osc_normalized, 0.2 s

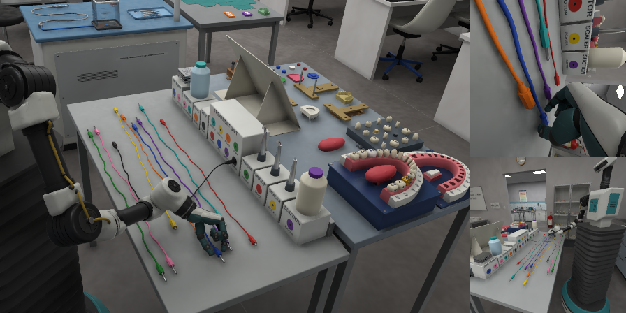R 259 -579 12, -35 -61 -71, 86 -51 1, 14, tips 14 27 124, 15 67 125, 7 44 74, -10 40 66, -21 39 59. Base. Camera -599 -1053 1022, 73 38 -57, 52 -85 9

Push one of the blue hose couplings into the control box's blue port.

[0.000, 0.000, 0.000, 0.000, 0.000, 0.000, 0.86, -0.002, 0.031, -0.001, 0.001, -0.026, -0.003, 0.000, 0.000, 0.000, 0.000, 0.000, 0.000, 0.000, 0.000, 0.000, 0.000, 0.000, 0.000]
